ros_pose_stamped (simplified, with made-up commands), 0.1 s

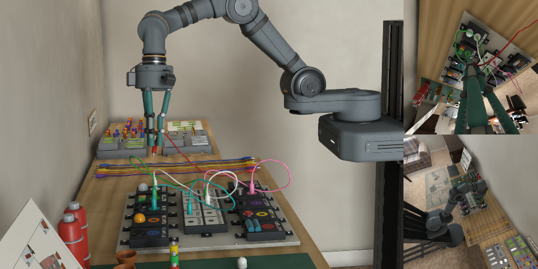R 643 126 173, 5 16 -98, -32 -93 -17, 15. Camera 596 1640 515, -5 -98 -21, -100 6 -3
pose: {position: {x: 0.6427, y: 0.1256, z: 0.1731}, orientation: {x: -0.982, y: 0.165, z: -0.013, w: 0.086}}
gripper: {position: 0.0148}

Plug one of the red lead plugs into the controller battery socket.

pose: {position: {x: 0.6239, y: 0.1524, z: 0.1706}, orientation: {x: -0.994, y: 0.099, z: -0.002, w: 0.040}}
gripper: {position: 0.0000}
